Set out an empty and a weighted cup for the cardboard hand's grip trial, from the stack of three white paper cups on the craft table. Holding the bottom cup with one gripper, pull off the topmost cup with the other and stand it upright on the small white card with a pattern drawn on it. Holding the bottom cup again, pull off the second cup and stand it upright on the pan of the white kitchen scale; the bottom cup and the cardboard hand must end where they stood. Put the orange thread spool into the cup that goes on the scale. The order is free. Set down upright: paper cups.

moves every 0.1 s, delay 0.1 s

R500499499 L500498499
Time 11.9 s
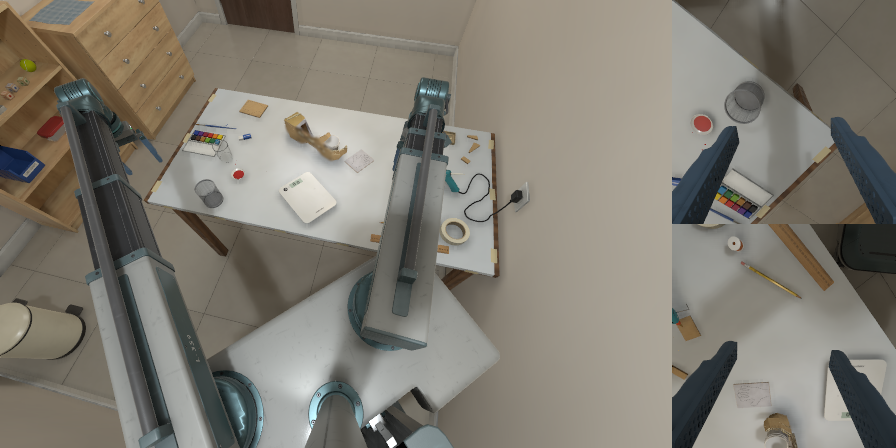C563 R553674390500600501415500447080e546612364 L352675387500600500416500447080e365612365

R500500499 L500500499
R500505499e500507500 L500505499e500507500
R500512498e500514499 L500512498e500514499
R500519498e500519499 L500519498e500519499
R500525499e500522500 L500525499e500522499
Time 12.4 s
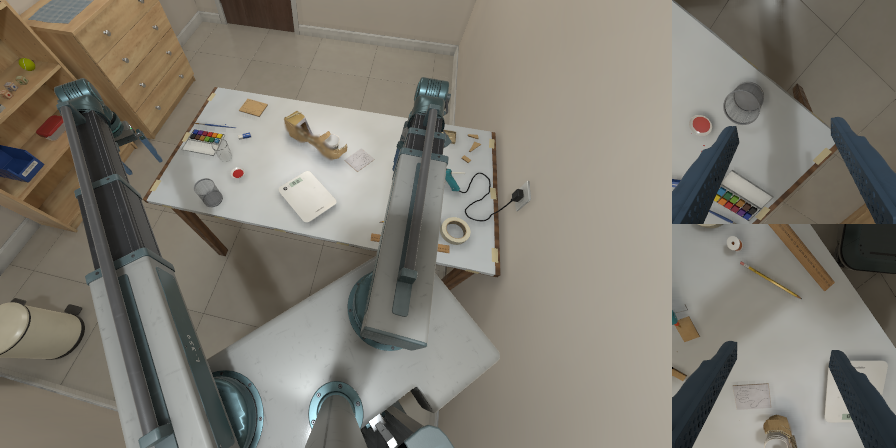C563 R552674390500600501415500447080e546612364 L352674387501600500416500447080e365612365

R500529499e500523500 L501529499e500523500
R500527499e500522500 L501527499e501522500
R501527498e500522500 L500527498e500522500
R501528499e500522500 L500528499e500522500
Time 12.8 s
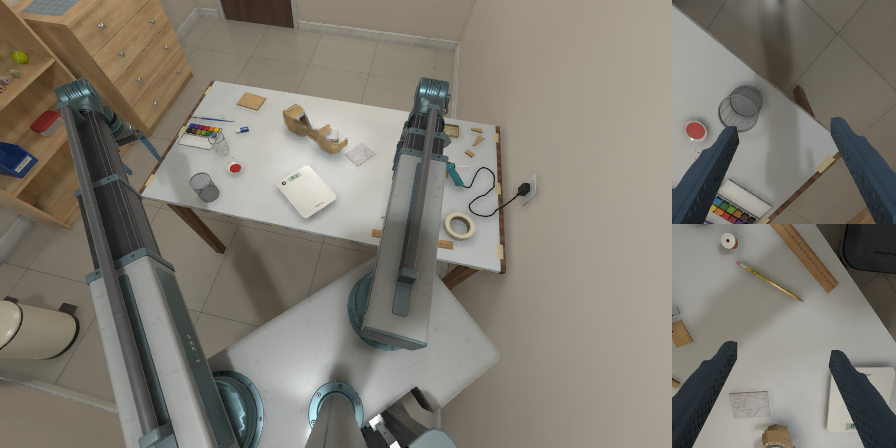C563 R552674390500600501415500447080e546612364 L352675387501600500416500447080e365612365

R500527499e500522500 L500527499e500522500
R500527499e500523500 L500527499e500523500
R500528498e500522499 L500528498e500522499
R500528499e500522500 L500528498e500522499
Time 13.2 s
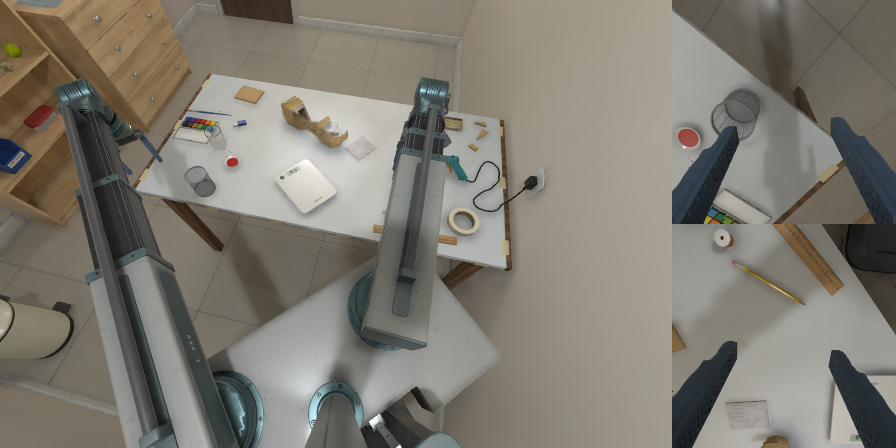C563 R553674390500600501415500447080e546612364 L352675387500600500416500447080e365612365

R500528499e500522500 L500527499e500522500
R500526499e500523500 L500526499e500523500
R500522499e500523500 L500522499e500523500
R500515499e500516500 L501515499e500516500
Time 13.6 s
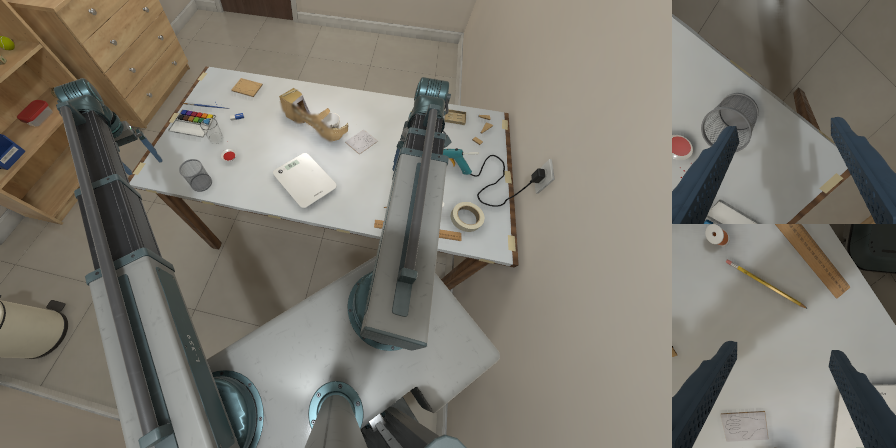C563 R552674390500600501415500447080e546612364 L352675387500600500416500447080e365612365

hold
hold
hold
hold
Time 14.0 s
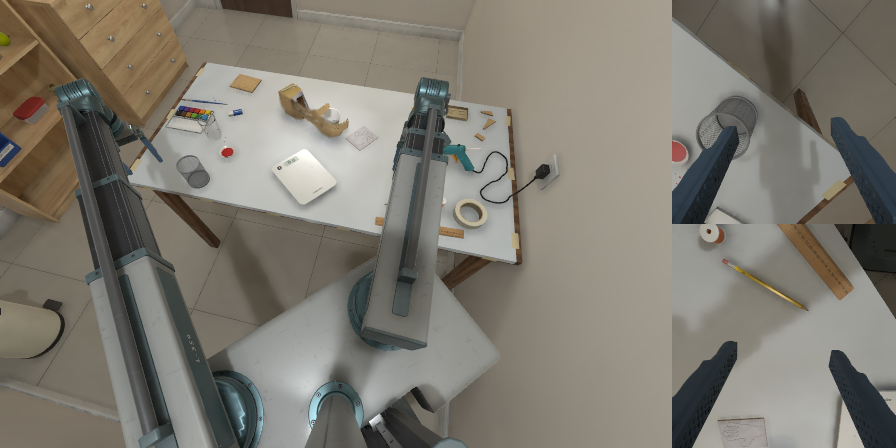C563 R552674390500600501415500447080e546612364 L352674387501600500416500447080e365612365

R500499500500500500460 L500498499500501500490
R497499504500502500460 L504498499501504499500
R493499511501504500460 L508498500501508497500
R488499518501507501500 L513498502501512495500
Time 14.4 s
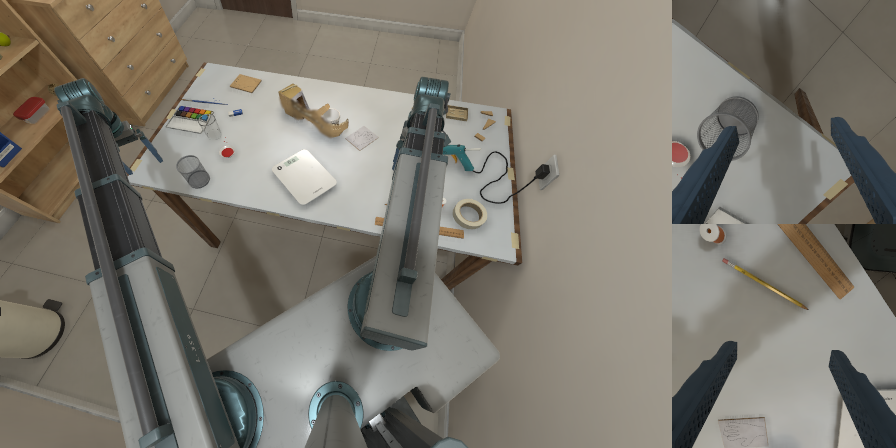C563 R552674391500600501415500448080e546612365 L352674387501600500414501449080e365612365

R485499523500508501500 L516498503501515494500
R484499525500509501460 L517498502502517494500
R484499525501509501464 L517497502503517494500
R484498525501509501500 L517497502503517494500
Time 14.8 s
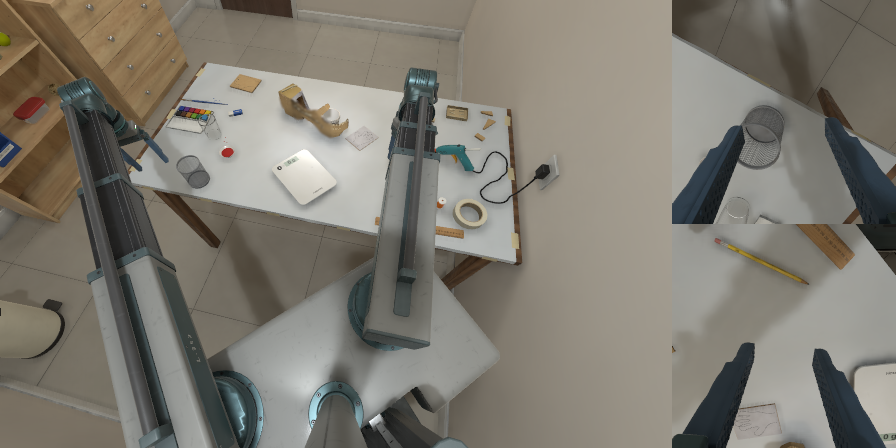C563 R546675400499600501409500458043e542612374 L359674388509600501406509468070e366612365

R484498525500509501500 L517496502503517494500
R484498525500509501500 L517496502504517494500
R484498525501509501500 L518496503505517494500
R484498525501509501500 L518495503505517494500
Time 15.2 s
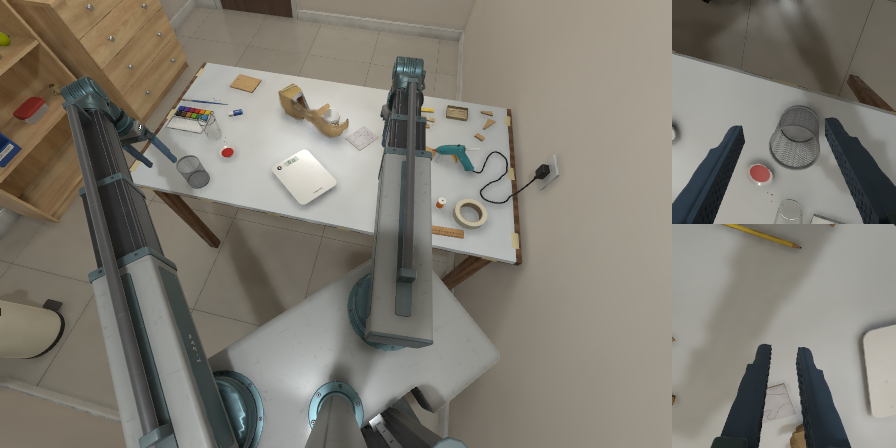C563 R539675411498600501404498470022e537612385 L366673389518598503402518493070e367612365

R484498525500509501500 L517495502505517494500
R484498525500509501500 L517495502505517494500
R484498525501509501500 L518494503506516494500
R484498525501509501500 L518494503506516494500
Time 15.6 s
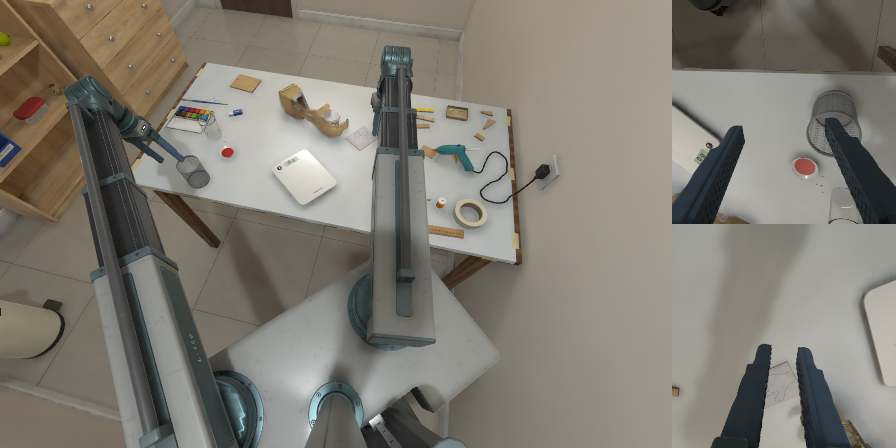C563 R532675422497600502401497484022e532612395 L373672391527596504405526519070e369612366

R484498525500509502500 L517494502506516494500
R484498526500509502500 L517493502507516494500
R484498525500509501500 L517493502508516494500
R484498525500509501500 L517493502508516495500
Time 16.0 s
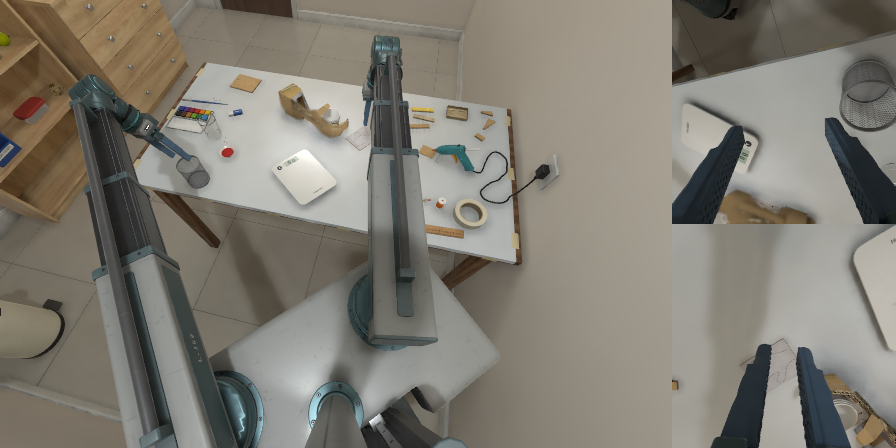C563 R525674434495600503400495497022e527612406 L381670392537593505415531543070e370612367

R484498525500509501500 L517493502508515495500
R484498526501509501500 L517492503508515495500
R483498525501509501500 L517491503509515494500
R484498525500509501500 L517491503509515494500
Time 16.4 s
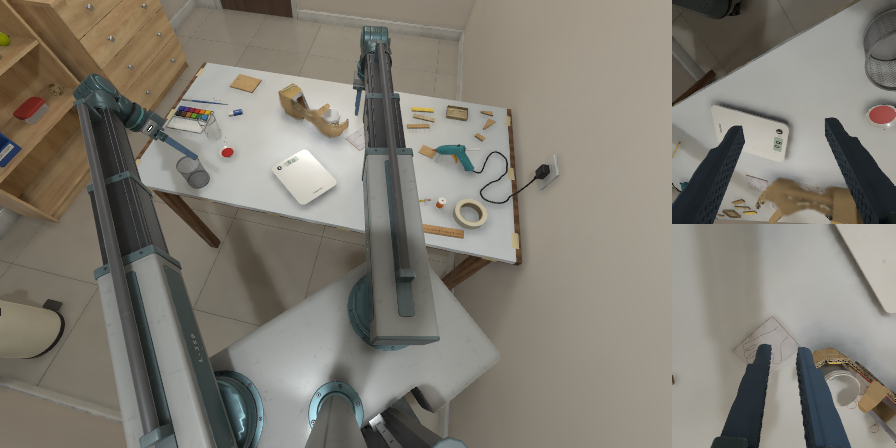C563 R518674445494600503401494510022e522612417 L388668394545589507430530565070e372612367

R484498526500509501500 L518491502509515495500
R484498526500509501500 L518491502510515495500
R484498525500509502500 L518490502511515495500
R484498524500509502500 L517490502511514495500
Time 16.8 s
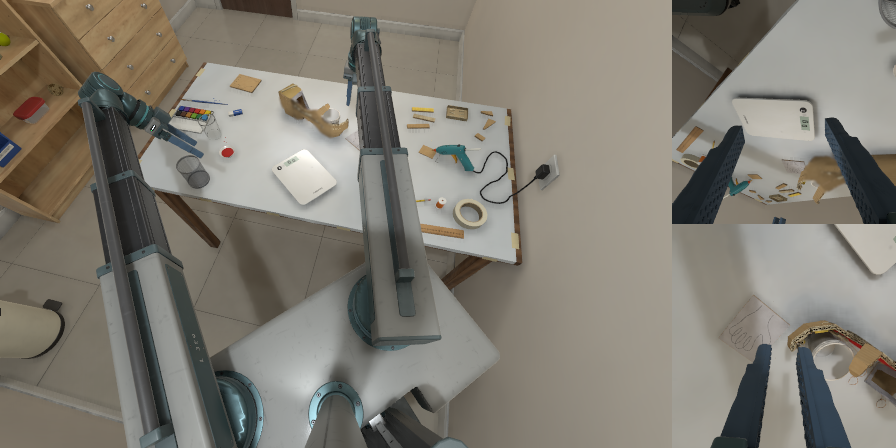C563 R511674456493600504403493524022e516612428 L395665395553584508449525582070e374612368

R484498525500509501500 L517490502511514495500
R483498525500509501500 L517490502511514495500
R484497525500508501500 L516489503511513495500
R486497521500507501500 L515490502510511496500
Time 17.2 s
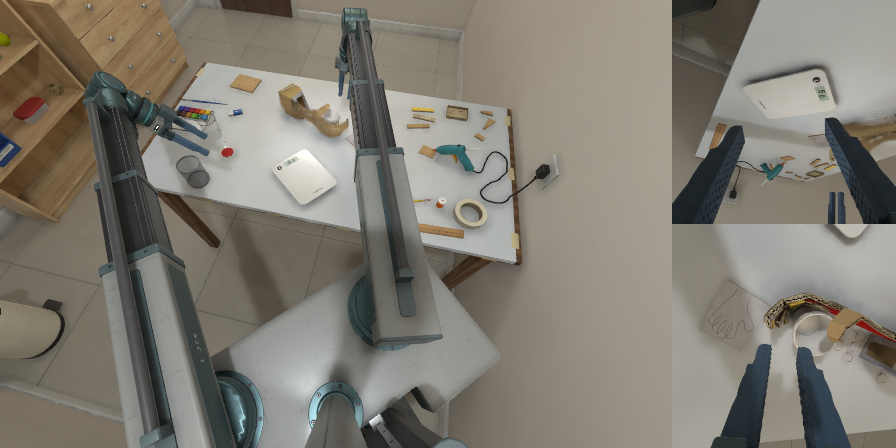C563 R504674467492600504407491536022e511612439 L403661397561579509469513594070e376612368

R489497518500507501500 L513491501509509496500
R491498513500505501500 L510492500507507497500
R493498509500503501500 L506494500505505498500
R496498504500502500500 L503496500502503499500
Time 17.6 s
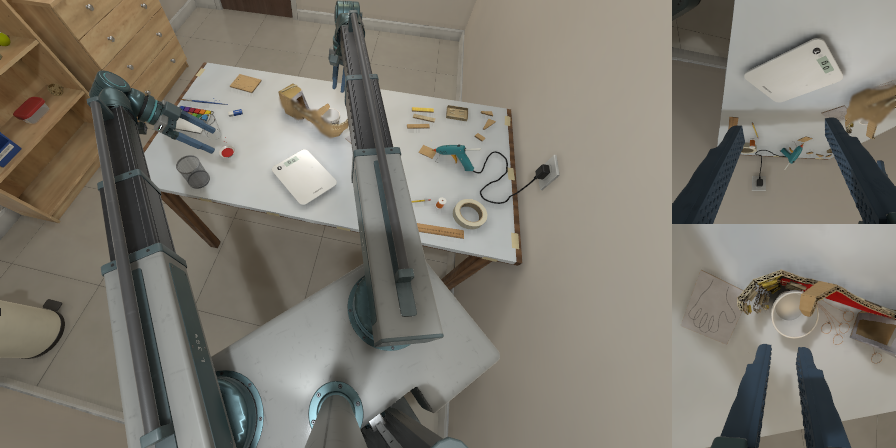C563 R499674476491599505411490545022e507612447 L408658398566574510483502599070e378612368

hold
hold
hold
hold
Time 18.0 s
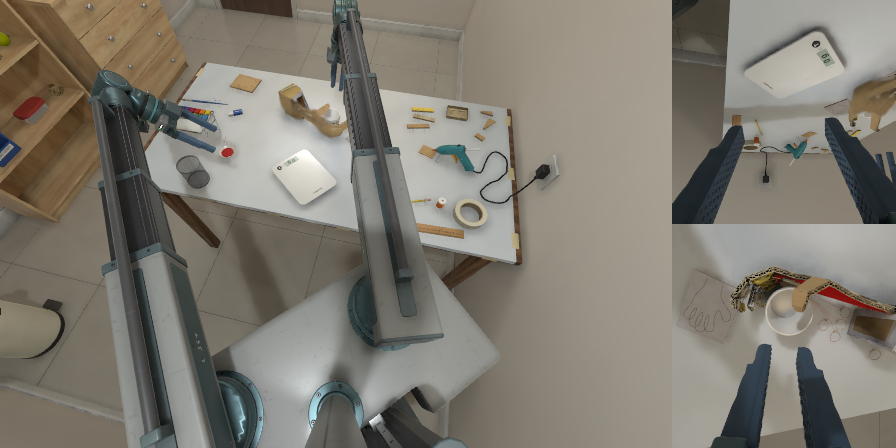C563 R498674477491599505412490547022e506612448 L409658398567573509486500599070e378612369

R503497492
R505497486501500501500
R505497488
R502498495
hold
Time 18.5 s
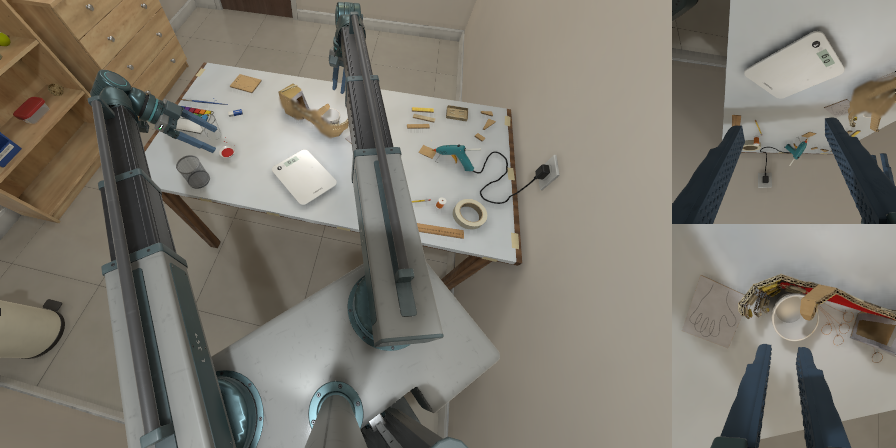C563 R500674473490599506412489547022e508612444 L409658398567573509486500599070e378612369

hold
hold
R499502498e499504500 L500502498e500504500
R499508498e499510500 L500508499e500510500
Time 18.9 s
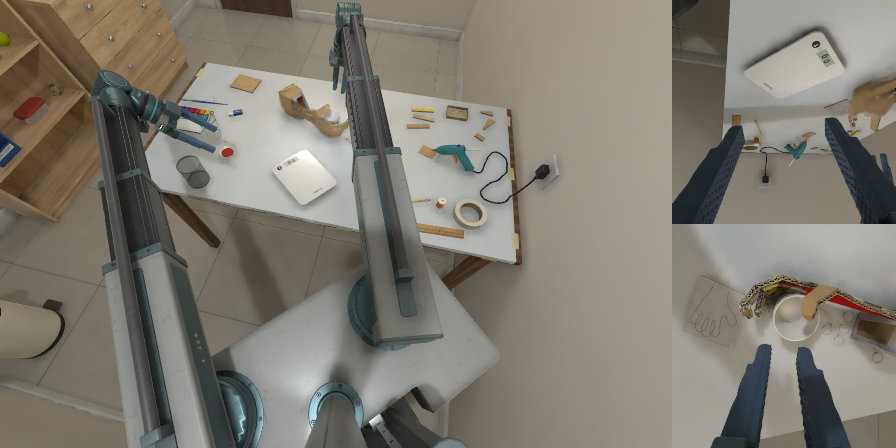C563 R500674473490599506412489547022e508612444 L409658398567573509486500599070e378612369

R500515499e499517501 L500515499e500517500
R500520499e499520501 L500520499e501520500
R500526499e498523502 L500526499e503523500
R500527499e498523502 L500527499e503523500
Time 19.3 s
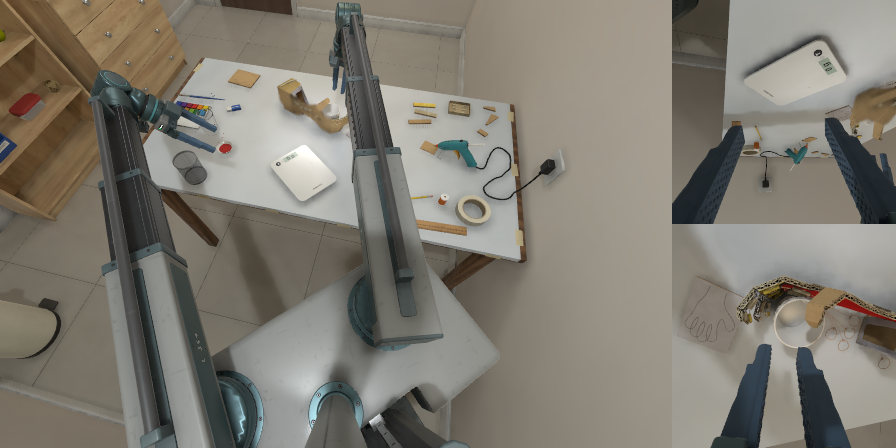C563 R500674473490599505412489547022e508610444 L409658398567574509486500599070e378610369

R500527499e499522502 L500525499e502522500
R500527499e499522501 L500525498501500498500e501522500
R500526499e499522501 L500523498e500522500
R500526499e499522501 L500523499e500522500
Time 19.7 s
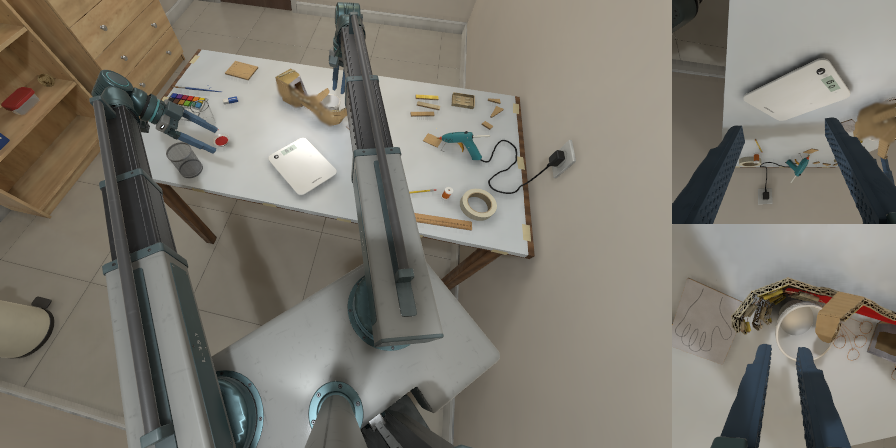C563 R500674473491599505412489547022e508610444 L409659398566575509486500599070e379610369

R500527499e499522501 L500525499e500522501
R500527499e499523501 L500525499e501523501
R500527499e499523501 L500524499e500523501
R500525499e500522501 L500522499e499522501
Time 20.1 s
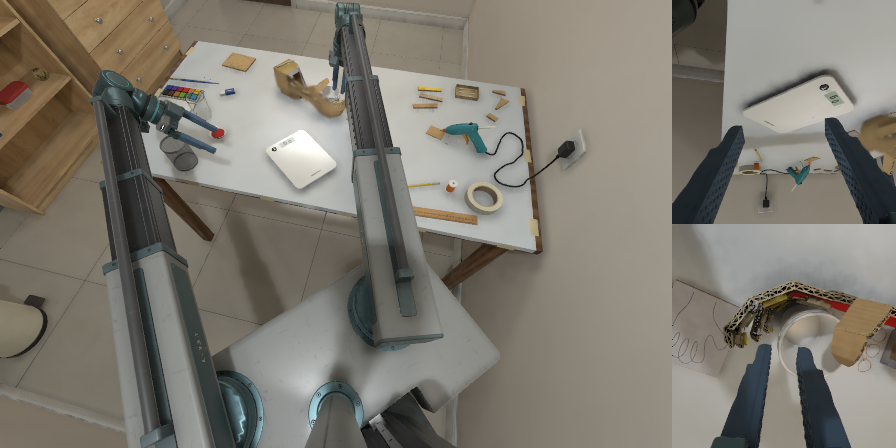C563 R500674473491599505412489547022e508610444 L409659398566575510486500599070e379610369

R500520499e501522500 L500518499e497522500
R500513499e501515500 L500511499e497515500
hold
hold
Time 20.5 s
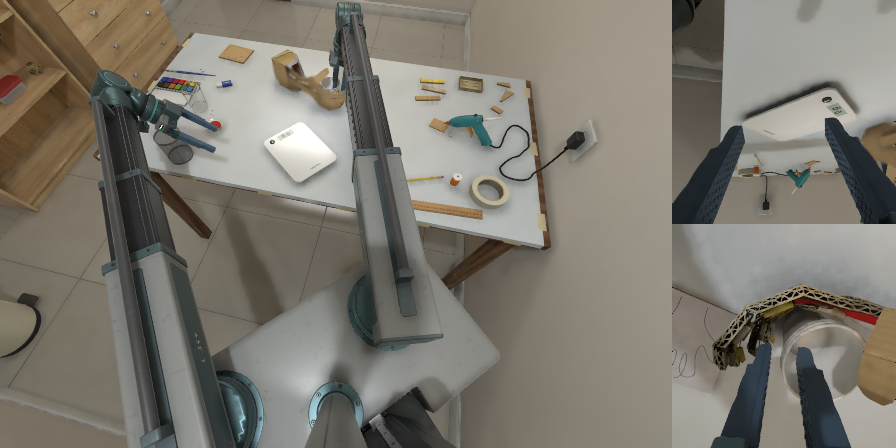C563 R500674473490599505412489547022e508611444 L409658398568573510486500599070e378611369

R500496499500500500478
hold
hold
hold
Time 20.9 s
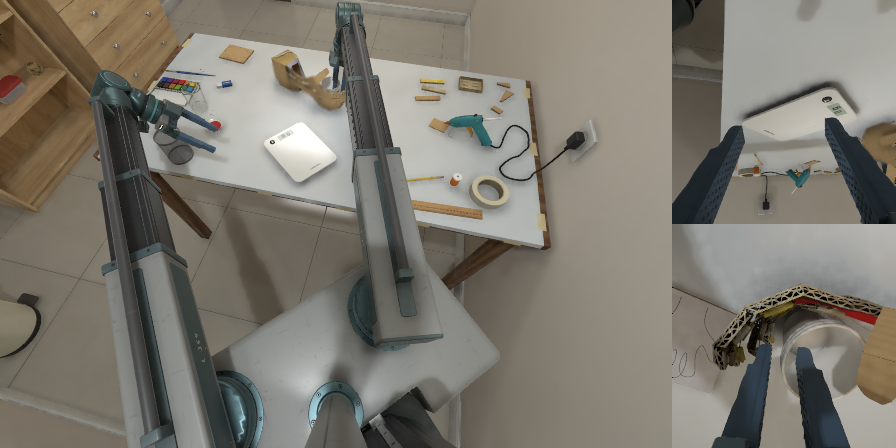C563 R500674473490599505412489547014e508612444 L409658398568573510486500599070e378612369

hold
hold
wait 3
R500494499e499496500 L500495499e499496500
R500491499e499493500 L500491499e499493500
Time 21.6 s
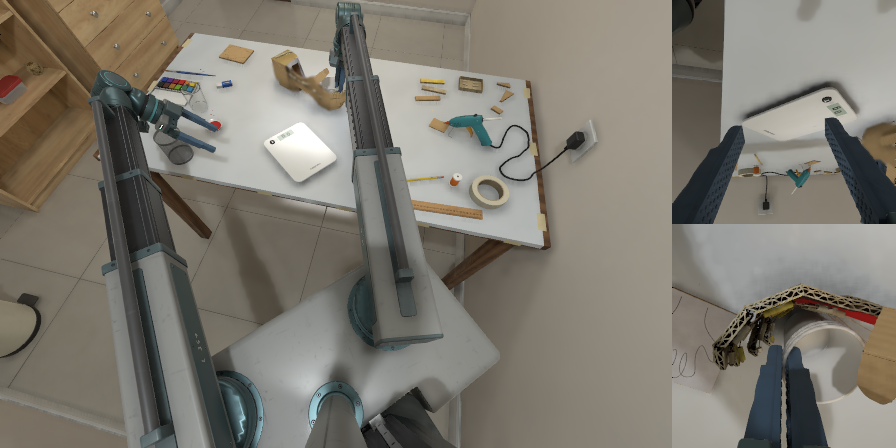C563 R500674473490599505412489547003e508612444 L409658398567573510486500599070e378612369

R500491499e499493500 L500492498e499493500
hold
L499498499
hold
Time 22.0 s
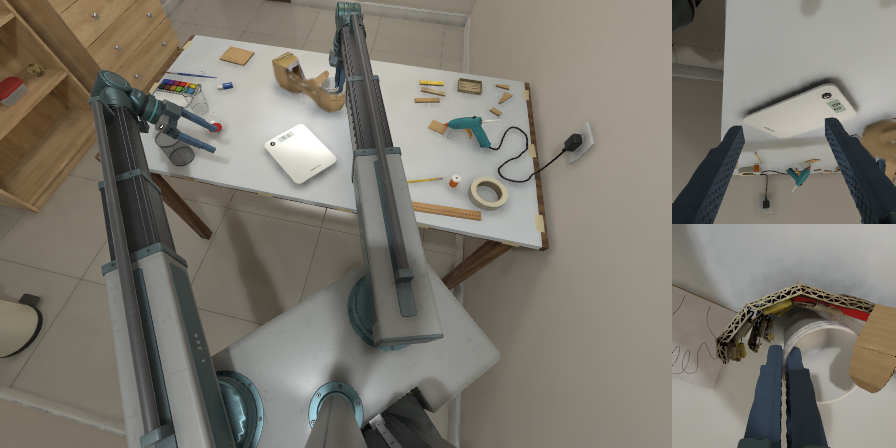C563 R500674473490599505412489547003e508612444 L409658398567573510486500599070e378612369

L500498499
hold
R502497502
R505497508
R508498513
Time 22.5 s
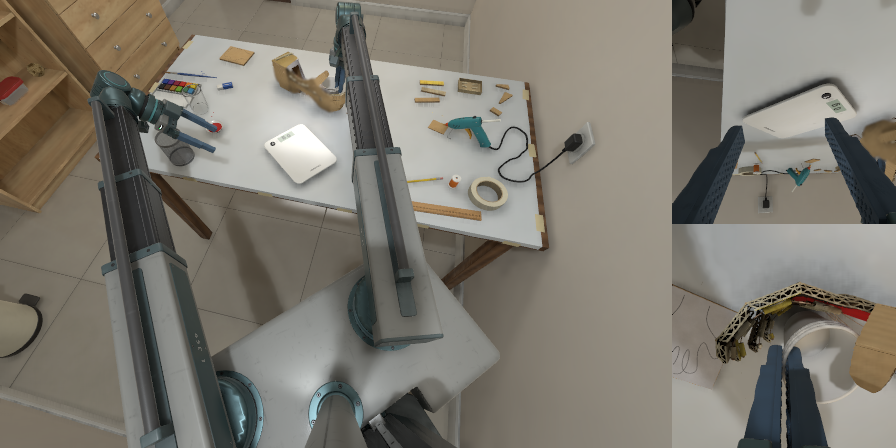C563 R500674474490599505412489547003e508612445 L409658398568573510486500599070e378612369

R509498517
R509497516
R507497512
R505497507
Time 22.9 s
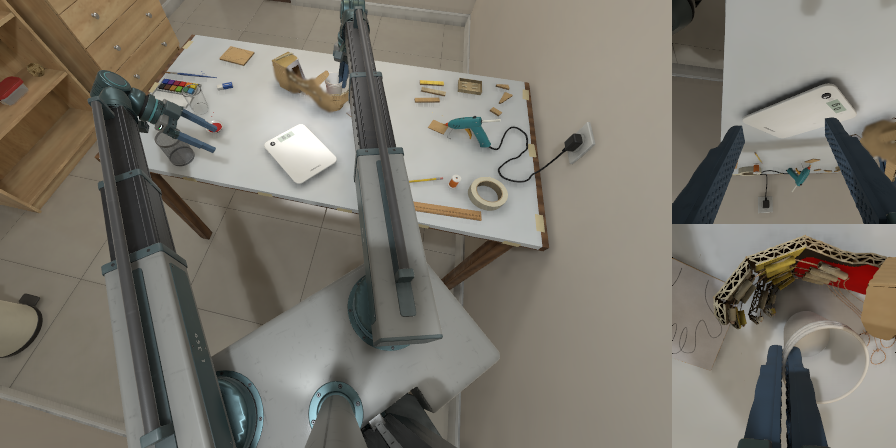C563 R504674480490599505412489547003e511612451 L409658398568573510486500599070e378612369

hold
hold
hold
R500495499 L500496499
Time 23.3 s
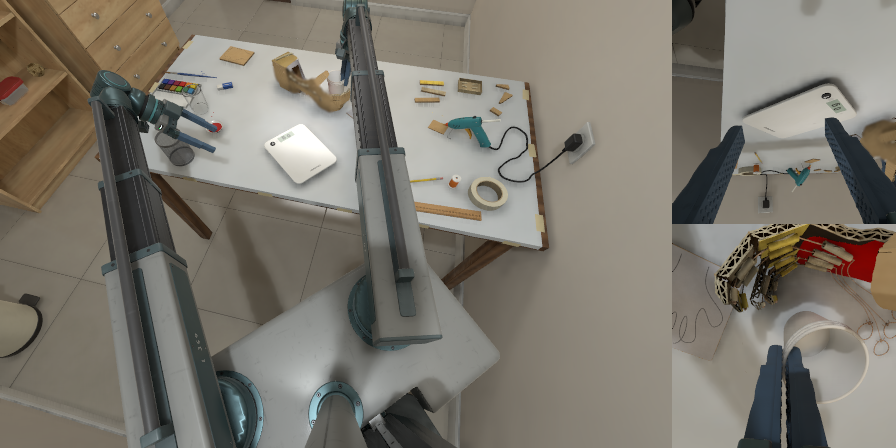C563 R505674483490599505412489547003e513612453 L409658398568573510486500599070e378612369

R500490499e499493500 L500491499e500493501
R500483499e499485500 L500483499e500485501
R500476499e499480500 L500476499e498480501
R499469499e500477499 L500470499e497477501
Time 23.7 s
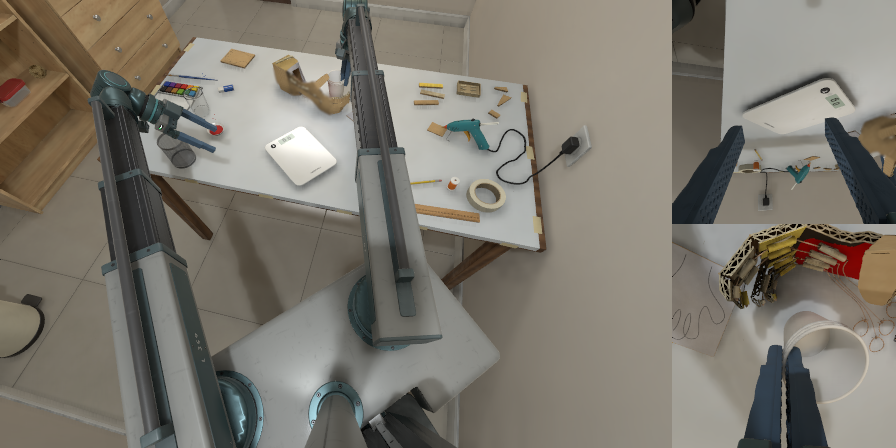C563 R505674482490599505412489547003e512613453 L409658398568573510486500599070e378613369

R499468499e500477499 L500469499e497477501
R500469499e500478499 L500471499e498478501
R500469499e500477500 L500472499e499477501
R500469499e500478500 L499472499e499478501
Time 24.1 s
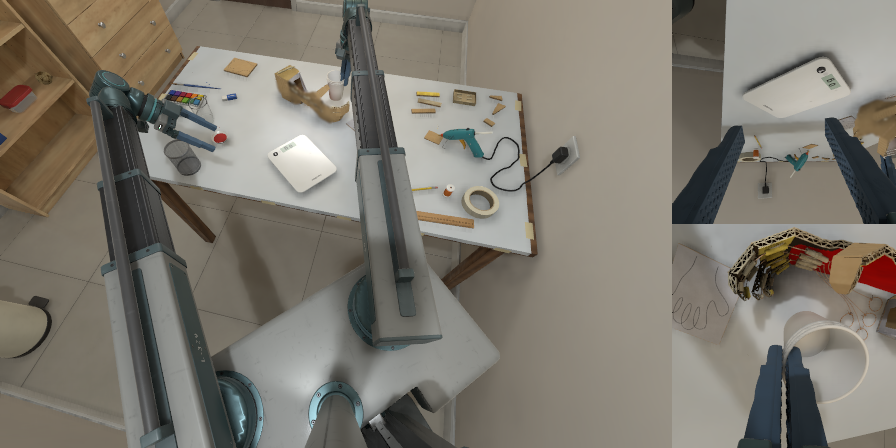C563 R505674483489599506412488547003e513613453 L409657398569572510486500599070e378613369

R500469499e500477500 L499472499e499477501
R500469499e500478500 L500473498e499478500
R500471499e499477500 L500475498e501477500
R500477499e498480500 L500481499e503480501
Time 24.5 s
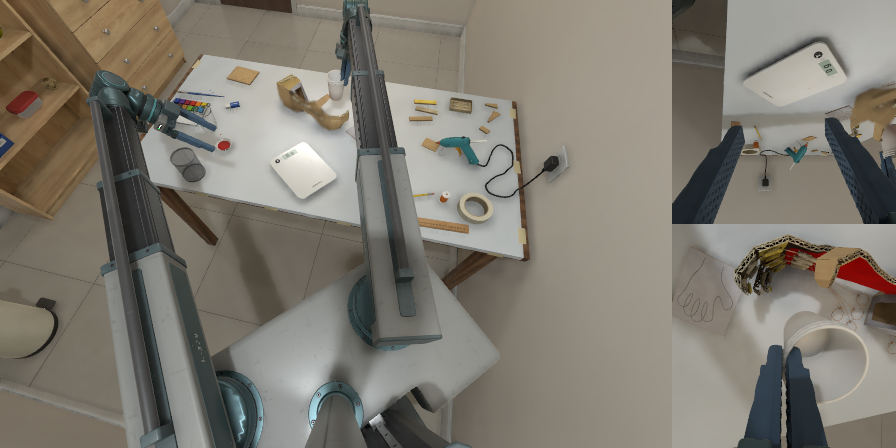C563 R505674483489599506412488547003e513613453 L409657398569572510486500599070e378613369

L500489499
hold
hold
hold
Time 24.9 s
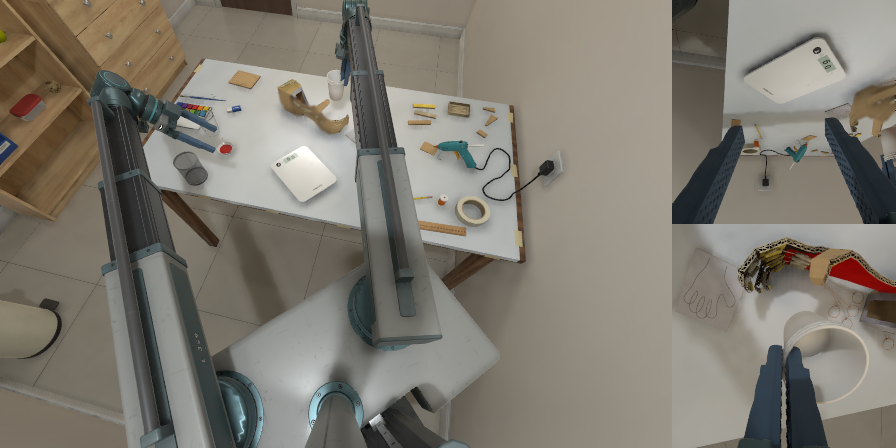C563 R505674483490599505412489547003e512612453 L409658398568573510486500599070e378612369

R500497498 L500498499
R500497499
R495496503500499503500
R489495507499499508500
R482492512497500513500
R477489515496500517500
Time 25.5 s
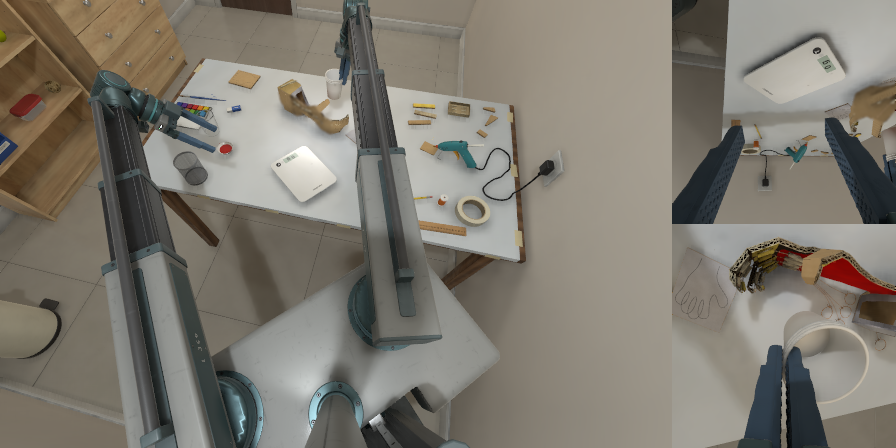C563 R503674484485599505413484546003e513612455 L409658398568573510486500599070e378612369

R473486508497498518500
R470484497498496518500
R468482479499493516500
R466482465501491515500
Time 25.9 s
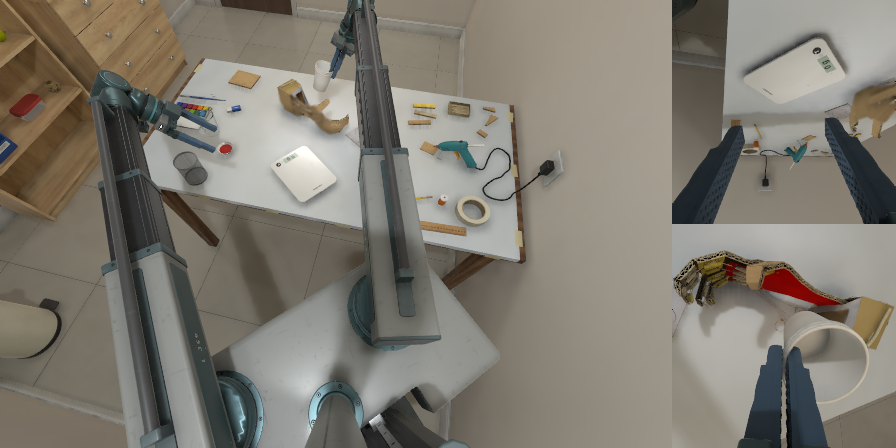C563 R491670487461592499418465545003e517612462 L409658398568573510486500599070e378612369

R467483455502491513500
R470485452503492511500
R472486451504492509500
R474487451504491508500
